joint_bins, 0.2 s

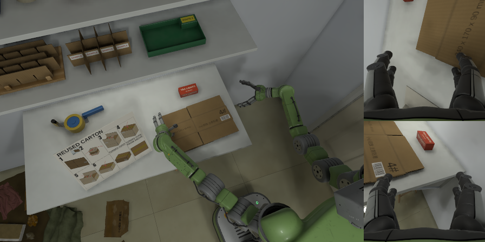R joints 10 34 17 49 78 -85 28, 759 -126 94, 53 67 -51, 85 -44 30, 126, tips 18 -74 147, 18 74 147, -18 74 147, -18 -74 147. L joints 27 24 45 28 54 -78 3, 735 390 64, 65 -21 -73, -75 -29 -59, 126, tips 18 74 147, 18 -74 147, -18 -74 147, -18 73 147. Torso joints 663. Base. Camera 187 501 1335, 39 -16 -91, -35 -93 1

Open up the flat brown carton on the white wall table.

128 148 116 109 129 134 115 255 128 128 128 128 128 128 128 128 128 128 128 128 124 111 142 137 121 128 140 255 128 128 128 128 128 128 128 128 128 128 129 128 128 128 128 128
